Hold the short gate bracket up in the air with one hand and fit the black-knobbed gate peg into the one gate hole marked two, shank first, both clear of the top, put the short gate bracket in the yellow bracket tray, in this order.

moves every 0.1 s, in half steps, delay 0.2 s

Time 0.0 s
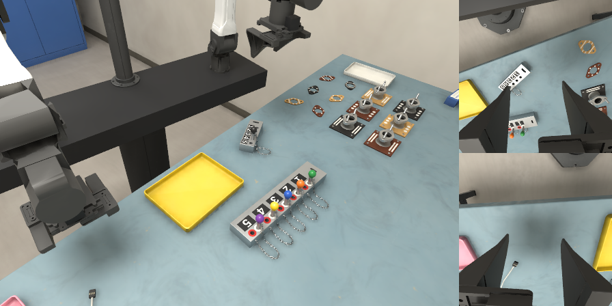C543 R434624334500600499578500563075 L528589445500600500578500562075

hold
R509490507503504497500 L497504497498494501500
R522474520511512494500 L494510494497484503500
R536456532518522490500 L492518488494472506500
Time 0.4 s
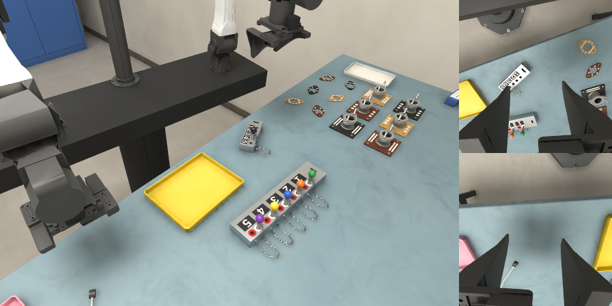C543 R434623334500600500578500562075 L528589444500600500577500563075

R546442541523528486500 L488524485492464507500
R549438544525530487500 L487526481492460507500
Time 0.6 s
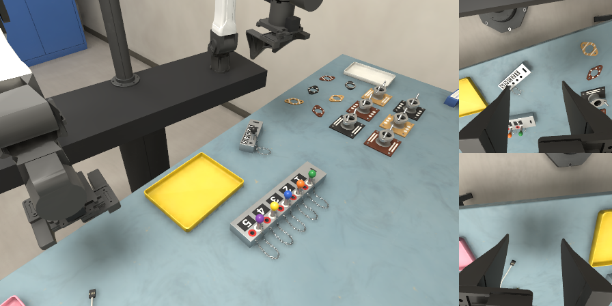C543 R437619337504600505582494557075 L527591444498600498572502569075

R549436544526530489500 L489526481493460509500
R551436544528530488500 L489524481493460509500
